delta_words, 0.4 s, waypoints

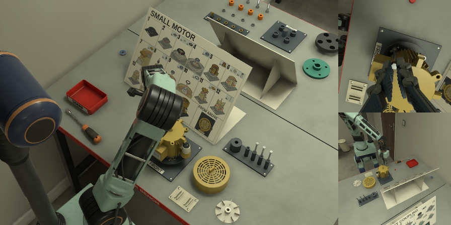R -40 1279 938, 0 100 0, 13 0 99, 9. Base. Camera 1458, 1 78 62, 100 -1 0

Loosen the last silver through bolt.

R right 0 ccw 45 open 10 B500500500
